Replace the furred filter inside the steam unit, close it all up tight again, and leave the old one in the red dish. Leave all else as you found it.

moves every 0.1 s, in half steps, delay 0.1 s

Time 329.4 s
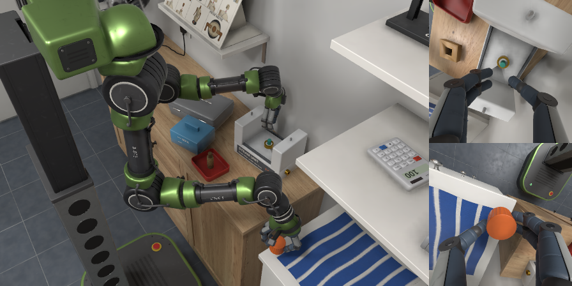C545 R543772413493600504414492550036t500473645i512526646m488526646e447726430 L548759535497599490549510586027t500522646i512479647m488479647e455704523

hold
hold
R490498521501492499500 L480490497500504500500
R486496548501484499500 L456482496501506501500
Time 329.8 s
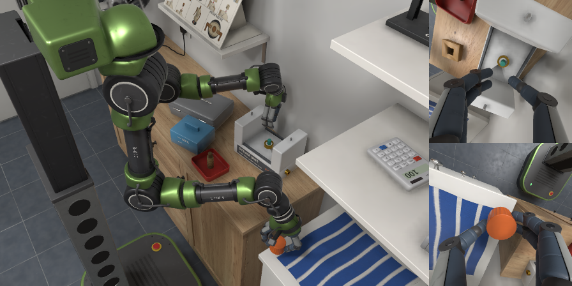C545 R543772414493600504414492550036t500473645i512526646m488526646e447726430 L548758535496599490550510586027t500522646i512479647m488479647e455704523

R478496589500468500500 L418476494503508500500
R475492623500456500500 L385472498503508500500
R475490651500446500500 L357480506503508500500
R478488665501440499500 L343492515503508500500
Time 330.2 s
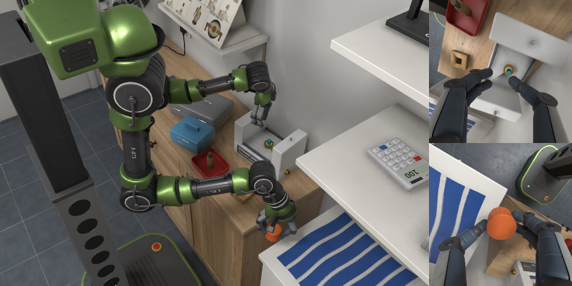C545 R541772427492600502406492534036t500473645i512526646m488526646e443726429 L536755534496600492553509584027t500522646i512479647m488479647e446711522

R484484671503434500500 L339508528503508500500
R486484674503432500500 L340522537503508500500
R484480674501430501500 L344534547
R478480674501430501500 L350542556501504501500
